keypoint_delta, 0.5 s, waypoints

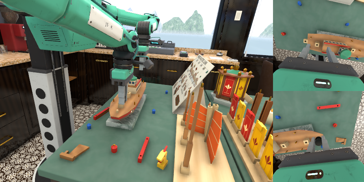R -40 245 532, 0 100 -1, -22 -1 -98, 22. L 43 201 901, 1 100 0, -23 0 -97, 59. Base. Camera 1200, 2 36 93, 100 -4 0

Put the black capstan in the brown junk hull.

R503503611495499479505500523 L500500501 B500500500
